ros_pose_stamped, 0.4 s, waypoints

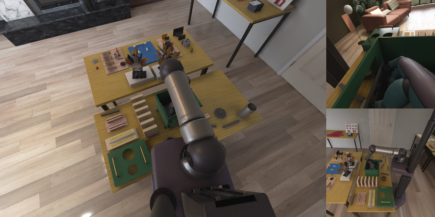R 380 -15 130, -70 -21 -68, -28 96 -1, 42, tips 16 8 124, 16 84 125, 7 45 62, -10 43 56, -22 42 51. Base. Camera 7 145 981, 46 -7 -88, -14 -99 0
pose: {position: {x: 0.3803, y: -0.0151, z: 0.1298}, orientation: {x: 0.126, y: -0.908, z: 0.062, w: 0.395}}
gripper: {position: 0.0417}
thumb: {thumb_x: 0.0163, thumb_y: 0.0078, thumb_z: 0.1244}
index: {index_x: 0.0158, index_y: 0.0837, index_z: 0.1253}
middle: {middle_x: 0.0067, middle_y: 0.0453, middle_z: 0.0623}
ring: {ring_x: -0.0099, ring_y: 0.0430, ring_z: 0.0557}
little: {little_x: -0.0219, little_y: 0.0420, little_z: 0.0507}
base: {forward: 0.0000, left: 0.0000, turn_left: 0.000}

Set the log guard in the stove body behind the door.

pose: {position: {x: 0.3800, y: -0.0158, z: 0.1210}, orientation: {x: 0.126, y: -0.909, z: 0.063, w: 0.393}}
gripper: {position: 0.0267}
thumb: {thumb_x: 0.0197, thumb_y: 0.0388, thumb_z: 0.1193}
index: {index_x: 0.0178, index_y: 0.0542, index_z: 0.1202}
middle: {middle_x: 0.0067, middle_y: 0.0441, middle_z: 0.0632}
ring: {ring_x: -0.0100, ring_y: 0.0432, ring_z: 0.0556}
little: {little_x: -0.0212, little_y: 0.0409, little_z: 0.0520}
base: {forward: 0.0001, left: 0.0000, turn_left: 0.000}
